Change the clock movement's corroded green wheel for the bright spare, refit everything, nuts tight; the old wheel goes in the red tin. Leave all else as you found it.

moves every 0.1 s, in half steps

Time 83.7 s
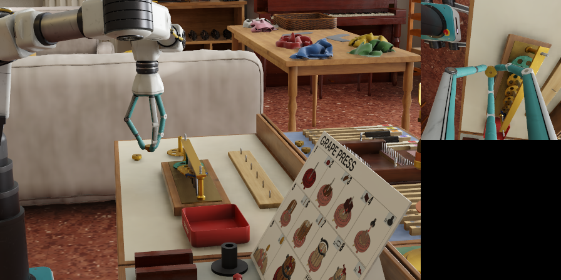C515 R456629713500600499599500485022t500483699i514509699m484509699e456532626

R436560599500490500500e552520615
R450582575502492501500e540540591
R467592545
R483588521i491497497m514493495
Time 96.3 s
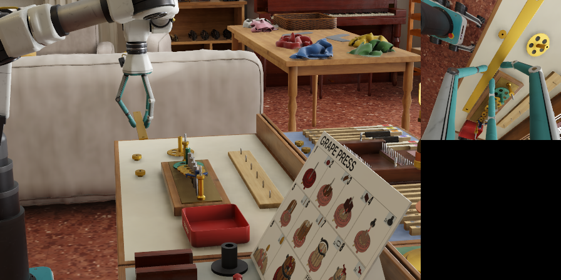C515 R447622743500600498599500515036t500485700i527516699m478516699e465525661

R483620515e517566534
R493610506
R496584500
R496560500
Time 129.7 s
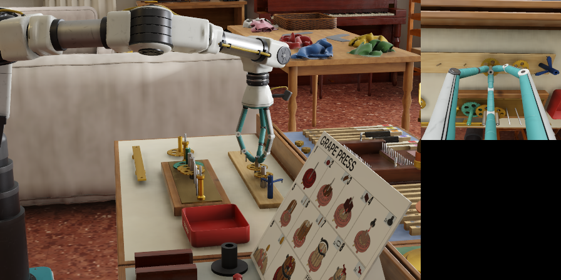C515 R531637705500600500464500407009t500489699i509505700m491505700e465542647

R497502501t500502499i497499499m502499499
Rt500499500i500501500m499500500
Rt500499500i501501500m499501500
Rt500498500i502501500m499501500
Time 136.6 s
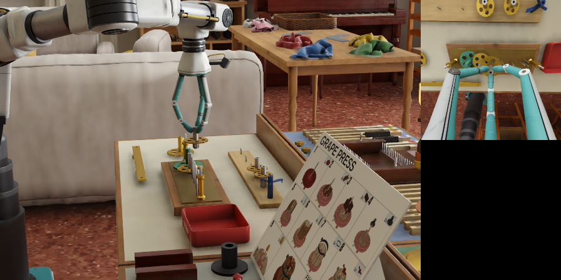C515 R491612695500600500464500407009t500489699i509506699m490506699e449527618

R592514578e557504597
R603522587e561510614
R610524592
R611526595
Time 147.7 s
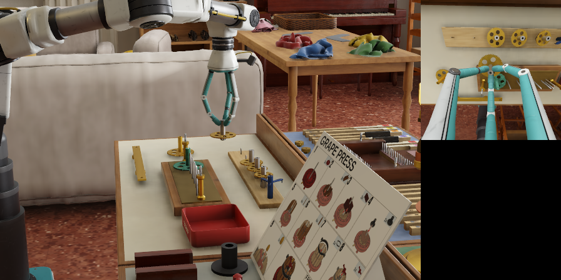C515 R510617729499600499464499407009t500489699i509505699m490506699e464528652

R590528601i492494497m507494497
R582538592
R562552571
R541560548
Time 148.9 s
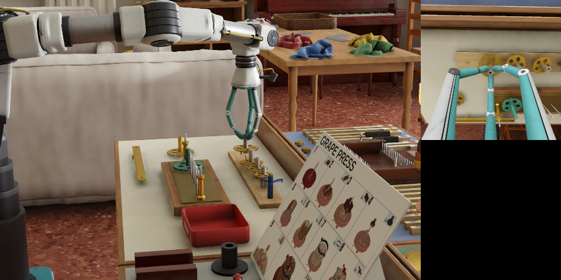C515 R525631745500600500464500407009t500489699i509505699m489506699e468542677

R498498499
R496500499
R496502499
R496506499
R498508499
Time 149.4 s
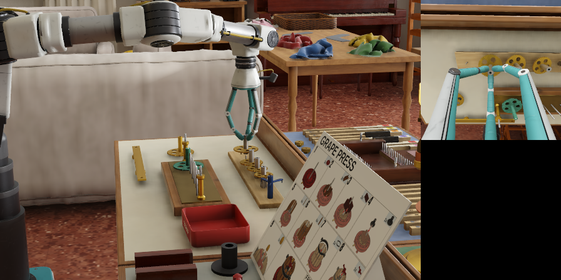C515 R525632745500600500464500407009t500489699i509505699m489506699e468542677

R497510501
R497510501
hold
R496502500
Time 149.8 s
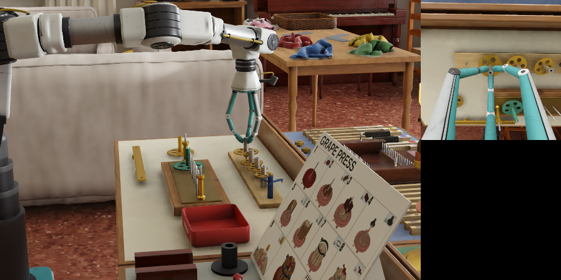C515 R525634744500600500464500407009t500489699i509505699m489506699e468543677

hold
hold
hold
R497502501
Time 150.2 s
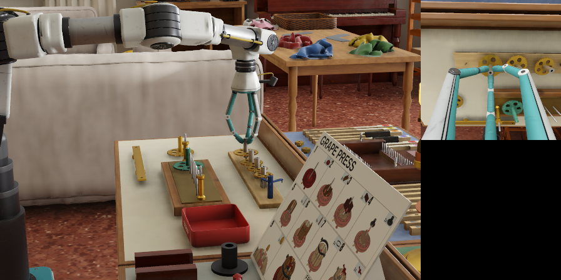C515 R525634744500600500464500407009t500489699i509505699m489506699e468543677

R497508501
R497512501
R497514501
R497510501i493494497
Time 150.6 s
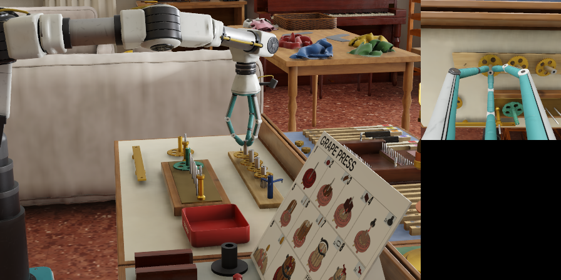C515 R525636744500600500464500407009t500489699i509505699m489506699e468544677

R497506503t500505499i495495498m506496498
R497502503t500502499i498498499m502499499
Rt500499500i500501500m499500500
Rt500499500i501501500m499501500
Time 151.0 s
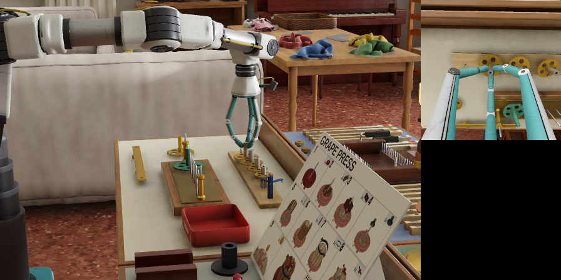C515 R525638745500600500464500407011t500488699i509505700m489506699e468545677

Rt500498500i502501500m498501500
Rt500498500i502501500m498501500
Rt500495500i506503500m495503500
Rt500495500i506503500
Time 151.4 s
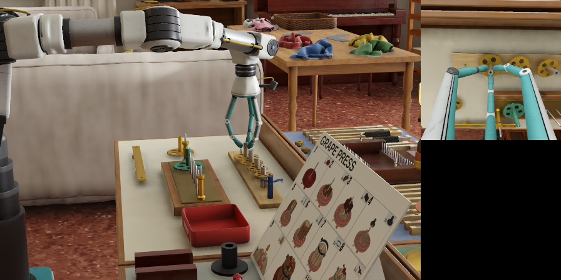C515 R525637745500600500464500407019t500484700i513507700m486508699e468545677

hold
hold
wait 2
R498486499
R498472499
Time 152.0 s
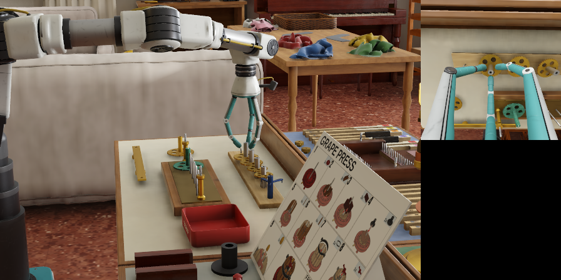C515 R525637745500600500464500407026t500481700i517509700m483510699e468545677

R496452499
R489440496
R465438480e498454461
R441446460
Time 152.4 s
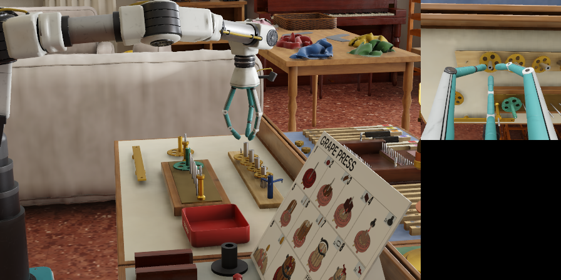C515 R524630744500600500464500407026t500481700i517509700m483510699e468540675

R412452440
R392458424
R378462416
R373462412
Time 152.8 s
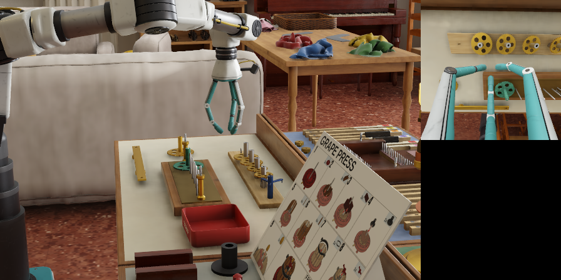C515 R509623733501600500464500407026t500481700i517509700m483510699e466531657

R372464414
R377470418e463472391
R396492432
R418516447
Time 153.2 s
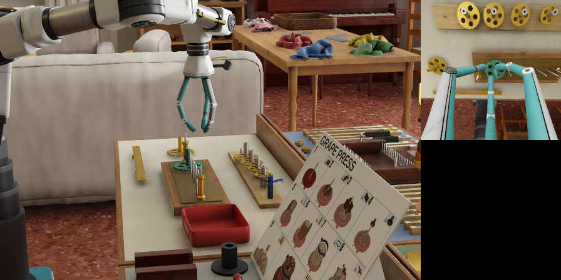C515 R490619721501600500464501407026t500481700i517509700m483510699e460526639

R447534465
R470538482
R486530492
R494520500
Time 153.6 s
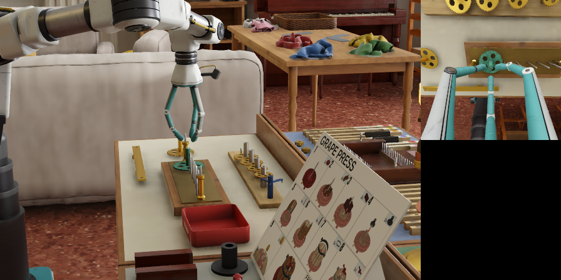C515 R484624716501600500464500407026t500481700i517509700m483510699e459528634

hold
hold
hold
hold
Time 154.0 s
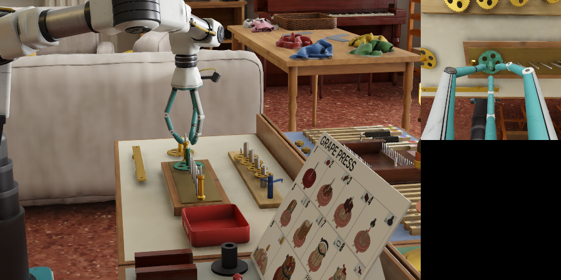C515 R484626716500600500464500407026t500481700i517509700m483510699e459529634

R497510501
R497522501
R497534501
R497536501
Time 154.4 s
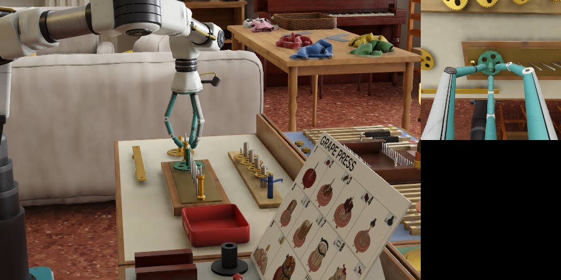C515 R484629716500600500464500407026t500481700i517509700m483510699e459530635

R497530501
R497522501
hold
hold
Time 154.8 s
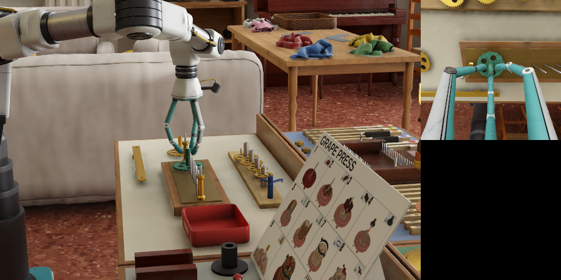C515 R484633716500600500464500407026t500481700i517509700m483510699e460532635

hold
Rt500503500i497499500m502499500
Rt500505500i495497500m504498500
Rt500505500i495497500m504498500
Rt500505500i495497500m504498500
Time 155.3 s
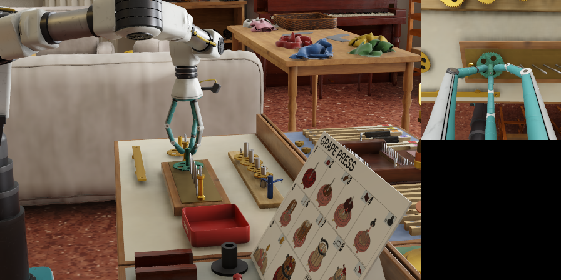C515 R484633716500600500464500407017t500486700i512507700m486508699e460532635

Rt500505500i495497500m504498500
Rt500505500i495497500m504498500
Rt500501499i498499499m501499499
Rt500505498i493496497m506496498
Rt500509496i488493494m511493495
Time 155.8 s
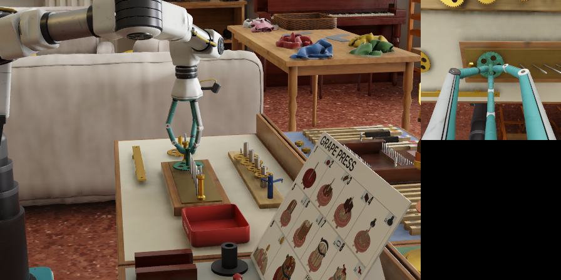C515 R484633716500600500464500407011t500489699i509505700m488507699e460532635

Ri489494495
Rt500508497m510494496
hold
Ri490493496
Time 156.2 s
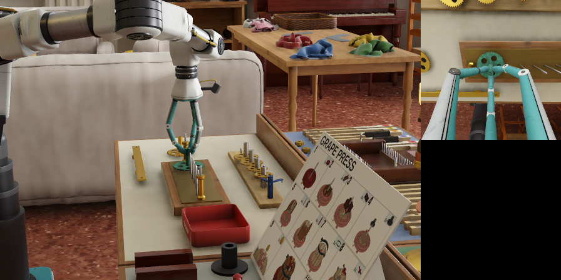C515 R484633716500600500464500407009t500490699i508505699m489506699e460532635

hold
hold
R497486501
R497470501e496486499
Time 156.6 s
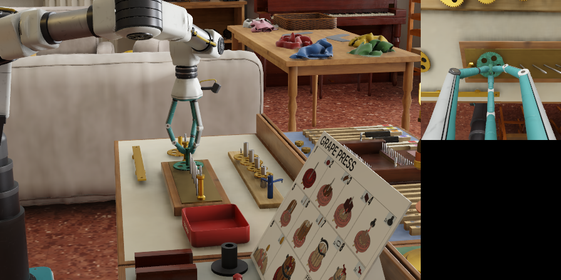C515 R484633716500600500464500407009t500490699i508505699m489506699e460532635

R497446501e492476493
R497424501e489470489
R495416502e487466489
R497418501
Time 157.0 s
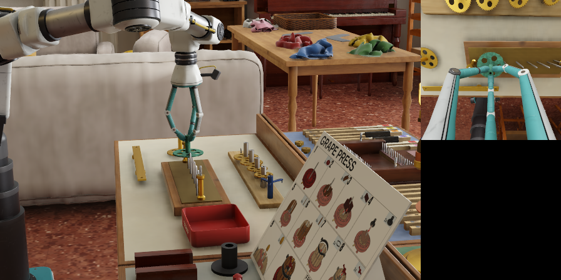C515 R484622716500600500464500407009t500490699i508505699m489506699e459528634

R497430501499500502500
R499440497
R502444484
R504446461
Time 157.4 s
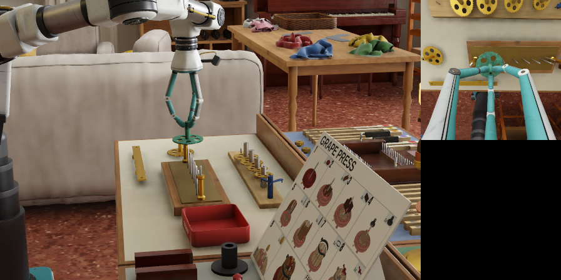C515 R484613715500600500464500407009t500490699i508505699m489506699e457524633

R511456427
R515474394
R522486371e444520397
R523494357e436526394
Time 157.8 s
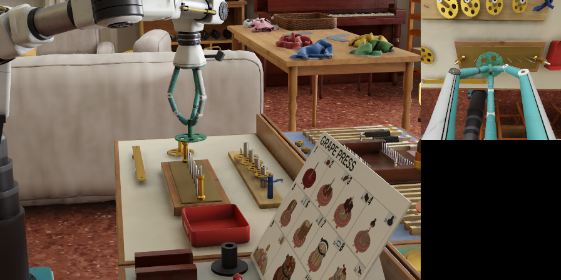C515 R487609699500600500464500407009t500490699i508505699m489506699e451524621

R524496350e431530396
R524496350t500507498i491492496e427530401
R524494349
R524496350
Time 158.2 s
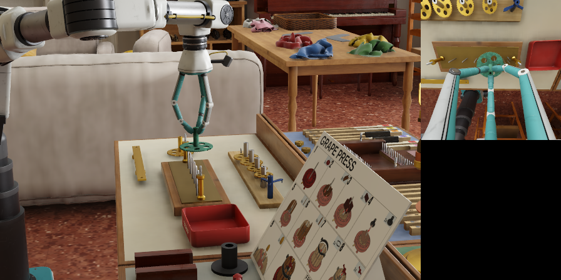C515 R491609675500600500464500407009t500489699i509504699m489506699e439529605

R526496349
R526496349
R524494349
R524494349
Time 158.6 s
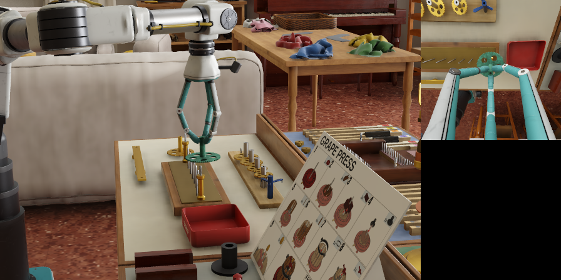C515 R495609651500600500464500407009t500489699i509504699m489506699e428535594

R524496350i490494496
R524498350
R523502352
R522510360e466518478
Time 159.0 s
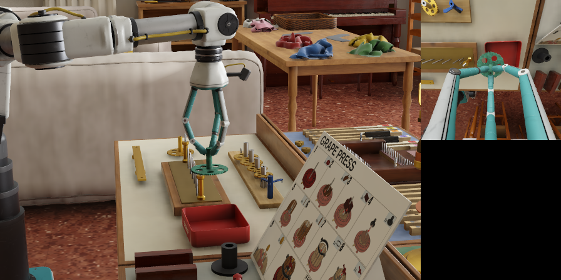C515 R499609627499600500464500407009t500489699i508504699m489506699e420540588

R518540387
R512568419
R505588453
R502590477
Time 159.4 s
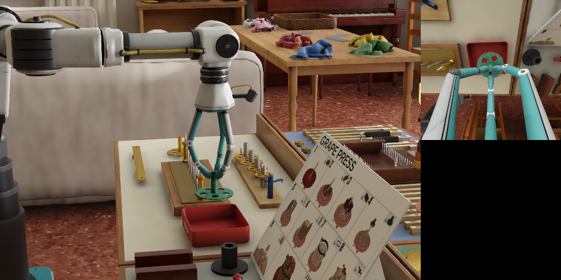C515 R501620614499600500464500407009t500489699i508504699m489506699e417543586

R498572493
R496552499
R497530503
R497516503
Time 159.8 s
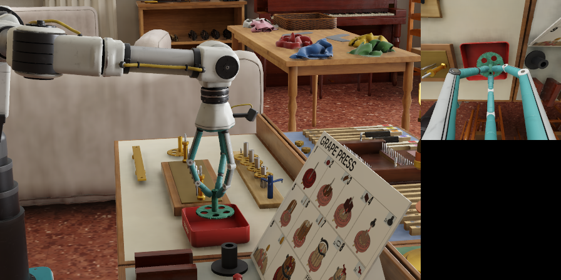C515 R502629613499600500464499407009t500489699i508504699m489506699e417545586

hold
hold
hold
hold
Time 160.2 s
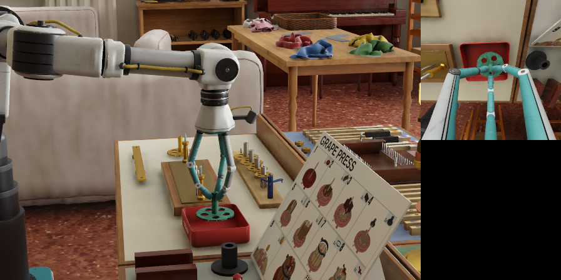C515 R502630613500600500464499407009t500489699i508504699m489506699e417545586

R497496507
R495496513
R495496519
R494496521
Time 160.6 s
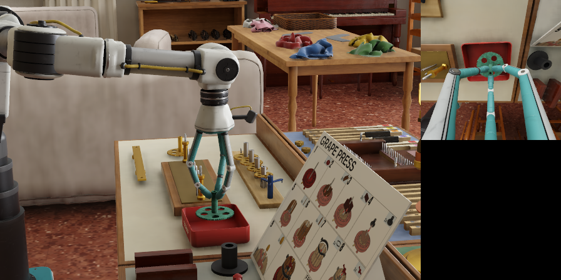C515 R501630615500600500464499407009t500489699i508504699m489506699e417545586

R495496518
R497496514
R497496507
hold
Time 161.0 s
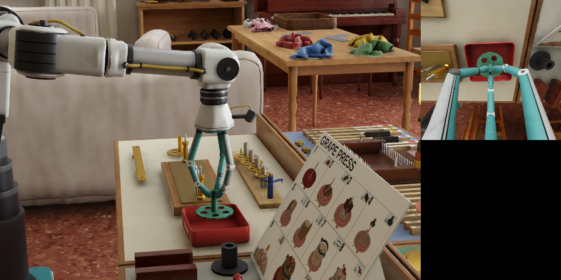C515 R501630617500600500464499407009t500489699i508504699m489506699e418545586

hold
hold
hold
R497504501501500498500i490495496m510493496
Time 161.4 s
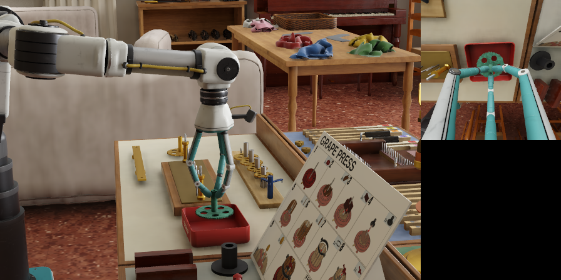C515 R501630617500600500464500407009t500489699i508504699m489506699e418545586

R497514501
R497532501
R497542501
R497544501
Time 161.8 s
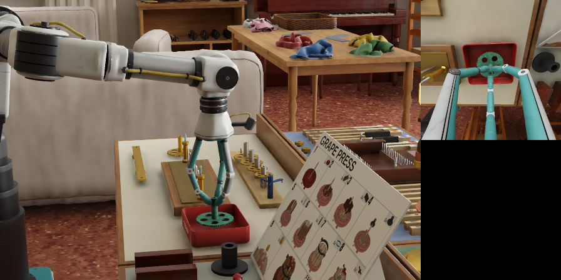C515 R501635617500600500464500407009t500489699i508505699m489505699e418545586

R497536501
R497524501i491493496m511495496
R497514501t500506498i493495497m508496497
Rt500502499i498498499m503499499
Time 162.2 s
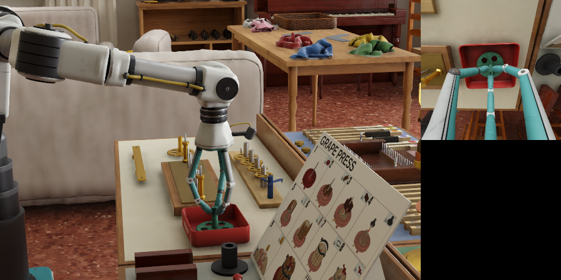C515 R501640617500600500464500407009t500489699i508505699m489506699e419546587

Rt500499500i500501500m499500500
Rt500499500i501501500m499500500
Rt500498500i501501500m498500500
Rt500498500i502501500m498501500
Rt500495500i506503500m495503500
Rt500495500i506504500m496503500
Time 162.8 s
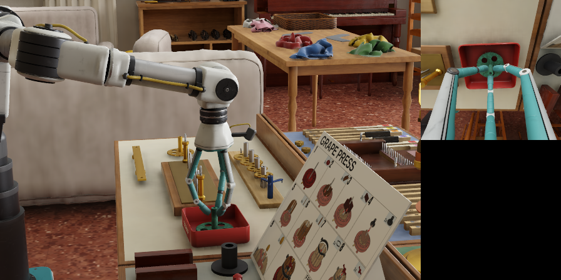C515 R501640617500600500464500407018t500485699i512507700m485508699e419546587

Rt500496500i505503500m499502500
Ri502501500
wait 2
R497486501
R497472501
